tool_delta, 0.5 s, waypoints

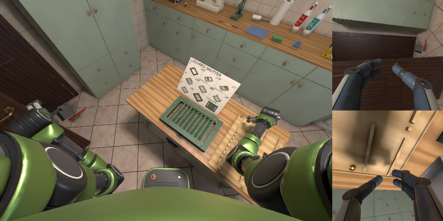R 623 846 392, -7 93 35, -95 -17 25, 20, tips 0 -19 145, 12 18 146, -12 18 147. L -583 508 303, -71 26 66, 16 96 -21, 20, tips 0 19 146, 12 -18 147, -12 -18 147. Base. Camera 931, 0 87 49, 100 0 0

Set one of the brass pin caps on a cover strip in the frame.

R498403509507485529501t500501500i500500500m500500500 L500500500500500500499t500500500i500500500m500500500 B500500500
